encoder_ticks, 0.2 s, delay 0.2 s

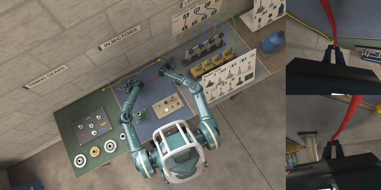R joints 87 14 -113 48 41 -76 -76, 717 -294 64, 54 -69 -49, 79 62 -1, 14. L joints 90 3 -117 49 53 -91 -65, 665 209 66, 39 75 -53, -89 46 0, 14. Torso joints 334. Base. Camera 49 38 1535, 31 1 -95, -38 -91 -14
3037,2208,763,2595,2511,1187,1185,14,3067,2085,717,2601,2655,1013,1307,14,334,0,0,2048

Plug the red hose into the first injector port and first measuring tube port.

3042,2206,748,2596,2522,1191,1192,0,3072,2082,701,2601,2669,1020,1313,0,338,0,0,2048
